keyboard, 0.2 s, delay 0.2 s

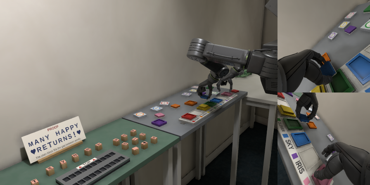R 534 495 1613, -1 100 0, -95 -1 32, 52, tips 13 7 105, 20 71 105, 5 71 105, -9 34 55, -18 33 50. L 376 488 1490, 0 100 0, 76 0 -65, 37, tips 13 -14 105, 20 -63 105, 5 -64 105, -8 -36 47, -19 -35 42. Base. Camera 555, -1 29 96, 100 5 0

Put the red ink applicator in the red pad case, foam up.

R> d31 w34 e7 L> d19 f8 w9 x15
